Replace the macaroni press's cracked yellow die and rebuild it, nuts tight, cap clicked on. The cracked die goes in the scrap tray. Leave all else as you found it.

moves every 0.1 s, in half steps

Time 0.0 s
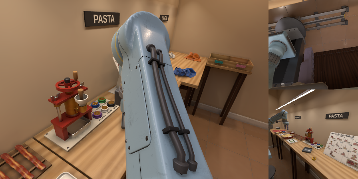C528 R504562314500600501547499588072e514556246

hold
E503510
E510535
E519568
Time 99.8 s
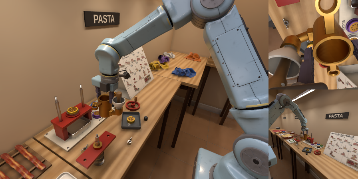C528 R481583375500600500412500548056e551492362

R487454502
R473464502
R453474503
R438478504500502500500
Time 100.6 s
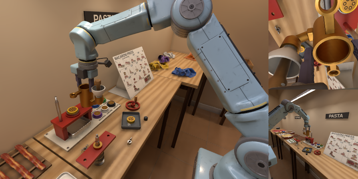C528 R459573376500600500413500549056e537500361

R429494504501502501500
R436494503
R451498503
R468502502
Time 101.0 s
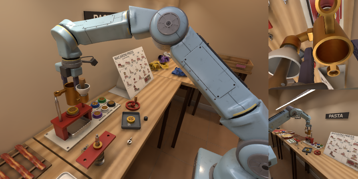C528 R445573377500600500413500550056e525510359

R484500502
R496496502
hold
hold
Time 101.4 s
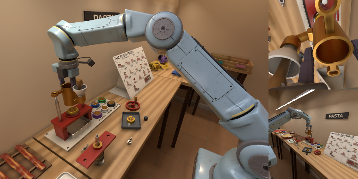C528 R443573377500600500413500550056e523512359

hold
hold
R501496499499500499500
R501500499
R500504500
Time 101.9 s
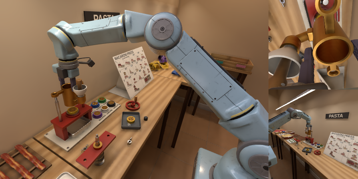C528 R443574377501600499413501550056e522513359

R501504501
R501504501
R500504500
R500506497
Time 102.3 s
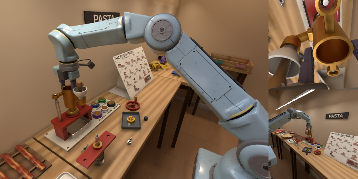C528 R443576377501600500413501550056e522513360

R501506499
R501506499
R500504500
R500504500
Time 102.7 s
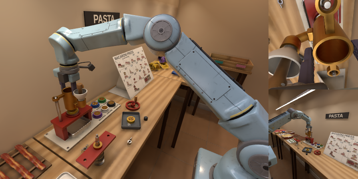C528 R443579377501600500413501550056e522514360

R501504501
R503506500
R501506499
R501504499
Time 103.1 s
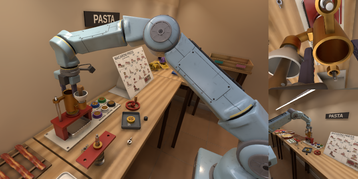C528 R443581377501600500413501550056e522514360

R500504500
R500504500
R500506500
R500504500
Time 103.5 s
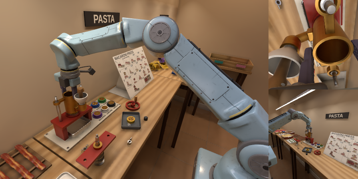C528 R443584377501600499413501549056e521515361

R500504500
R500504500e500506508
R500506500
hold
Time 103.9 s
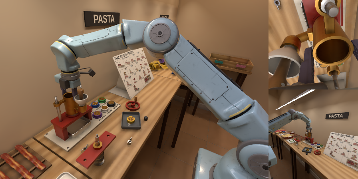C528 R443585377500600500413500549056e521516362

hold
R503506500500500497510
R503506500500500497509
R501504499
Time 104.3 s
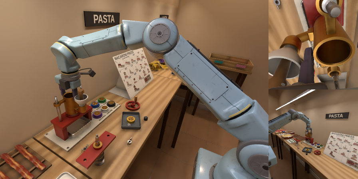C528 R443586377501600500413501549065e521516362

R501498499
R501482499
R501464499500502500500
R500450500499506501500
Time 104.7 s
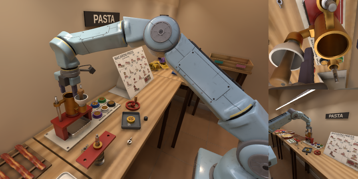C528 R444580377501600500414501550065e522515361

R500444500500512503500
R503442497499520504500
R507440490497530506460
R515444481499534507460
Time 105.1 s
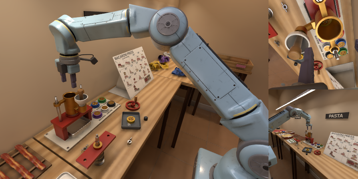C528 R445568375497600498424499565058e525510359

R523454470500534506460
R533468460499534507500
R537482455499536507500
R540494452497534506500
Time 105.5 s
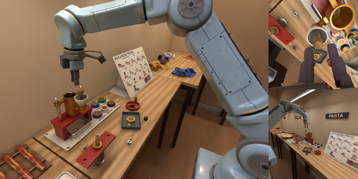C528 R452562367491600499444496583022e534498354

R540504450497534506500
R541510451499534507500
R540514452499536507500
R539518454499536507500
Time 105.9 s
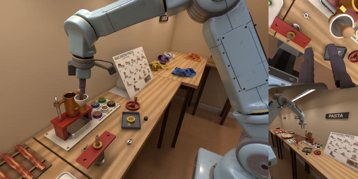C528 R460564356486599501468495595022e544488347

R539520454497534506500
R539522454497534506500
R537526455499534507500
R536528457500534506500
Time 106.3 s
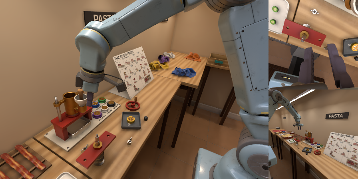C528 R469569346481598504493495600022e550482339

R537530458500534506500
R533534460499536507500
R533538462497536506500
R530542465497534506500
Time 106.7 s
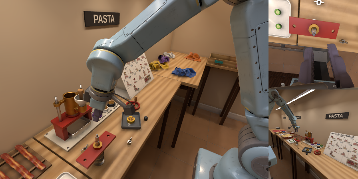C528 R476577338478597508520497598022e553479331

R528546468499534507500
R521550475499534507500
R514552483499532507500
R507544493499526504500
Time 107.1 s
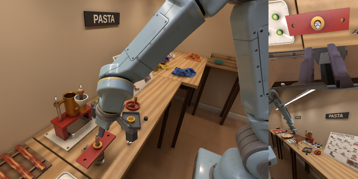C528 R480588333476596512543499590022e550479326

R503532497500518503500
R500516500499510501500
R500506500
hold
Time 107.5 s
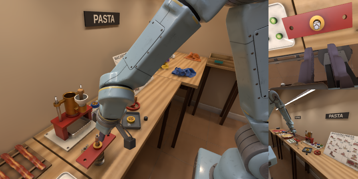C528 R480591333476596513549500587022e547480324

hold
R486500509
R469502518500502500500
R462510522500504500500
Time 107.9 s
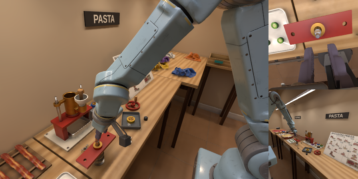C528 R476592335476596513550500587022e544482325

R468516519
R482526510
R493536504
R500534500e476514502
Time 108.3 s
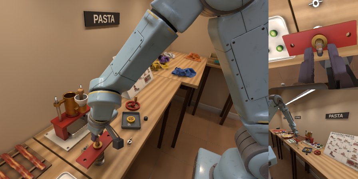C528 R472598337476596514550500587022e538486327

R500524500e484510502
R503512506e493506502
R504504507e502500504
R504498507e502498504
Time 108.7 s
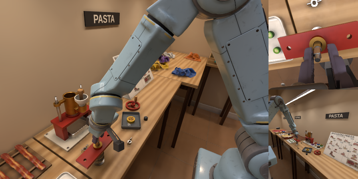C528 R473600338476596514550500586022e536487328

Re501500501
R500500500
hold
R500500500500500500478
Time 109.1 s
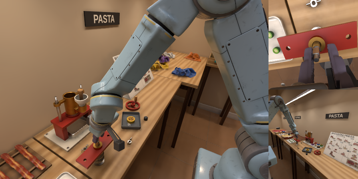C528 R473600338476596514550500586022e536487328

hold
hold
hold
hold
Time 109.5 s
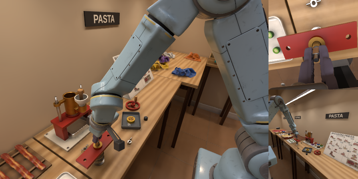C528 R473600338476596514550500587009e536487328

hold
hold
hold
R500482500
R500462500
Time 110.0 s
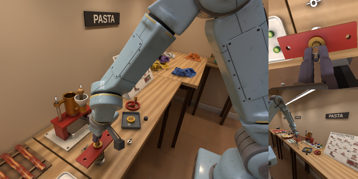C528 R473598338476596514550500586009e537486328

R500436500
R501416499
R500402500501500501500
R500396500
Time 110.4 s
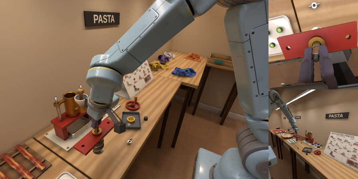C528 R473581338477596514550500586009e547481328

R500398500
R497398500
R490402499
R479404499
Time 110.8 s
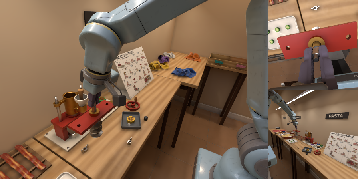C528 R472559338476596514550500586009e558476325

R463414507
R448426520
R436440535
R430452547
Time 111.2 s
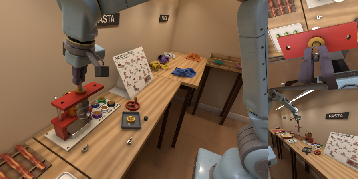C528 R461545343476596514550500587009e554478326

R429462557e440534540
R429472565
R434482572
R438488574
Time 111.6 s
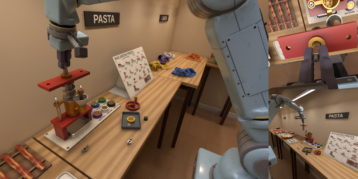C528 R446540358476596514550500587009e540486335

R444496579
R451504583
R466516576
R482524565
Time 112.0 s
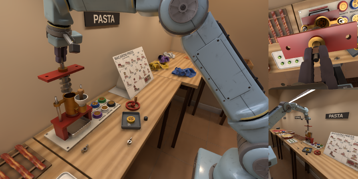C528 R436544375476596514550500587009e528498343

R494526544
R501526523500502500500
R506516506
hold
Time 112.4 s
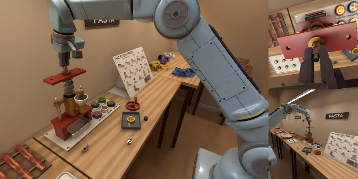C528 R436549380476596514551500586009e526501347

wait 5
R501494499
hold
hold
hold
R500502500
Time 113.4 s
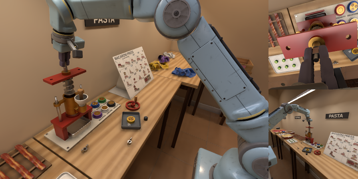C528 R436549380476596514550500586009e526501347

R500508500
R500512500500498500500
R500512500
R500516500
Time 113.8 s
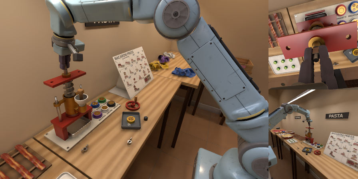C528 R436552380476596514550500587009e526501348

R501524499
R503530500
R503532500
R500530500
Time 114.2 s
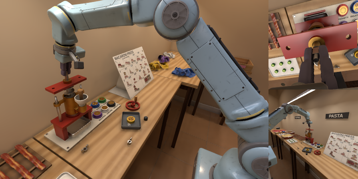C528 R436559380476596514550500587009e526502348

R501526499
R503520500
R503514500
R500510500
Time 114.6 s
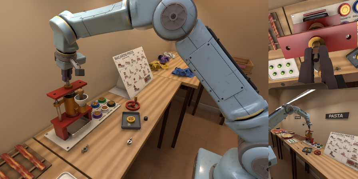C528 R436564380476596514550500587009e526503349

R501510499
R501510499
R503508500
R501508501
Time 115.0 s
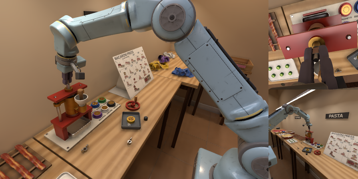C528 R436568380476596514550500587009e525503349

R501508499
R501510499
R501508499
hold
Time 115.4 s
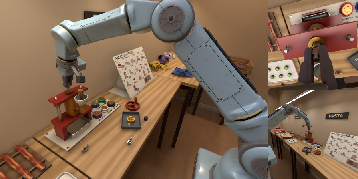C528 R436570380476596514550500587009e525504350

R500500500
hold
hold
R500502497500500500513
hold
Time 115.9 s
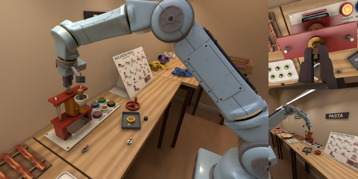C528 R436571380476596514550500587011e525504350

R498502496
R497498497
R497482497
R499464499
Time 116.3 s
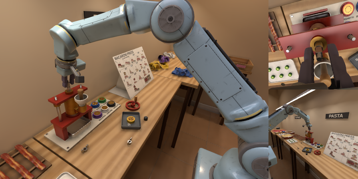C528 R435569379476596514550500587023e525504349

R501452499
R506452494
R516466474499500499500e520476491
R530480451498500496500
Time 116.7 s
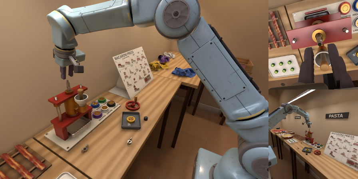C528 R437560377477596514550500587023e527500347

R545498430496500493500
R550516418494500492500
R552534420496500490500
R548552424497498492500
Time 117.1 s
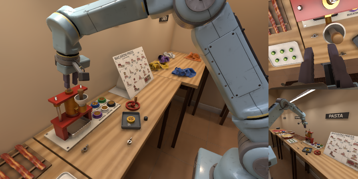C528 R447563360482598511550500587023e534492341

R542570435494498492500
R533580448494500492500
R526590461496500490500
R520596467496500490524
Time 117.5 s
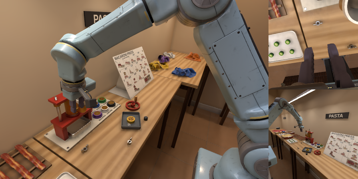C528 R455580348488599507550500587023e533491338

R515598476494500492500
R512604484496500493500e458540518
R508604491496498493500
R506600494494498492500
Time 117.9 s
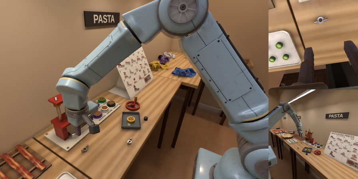C528 R458602344494600503549500587047e524500341

R503594494496500493500
R501582499497500494500
R501560499497500494500
R500540500498500496500
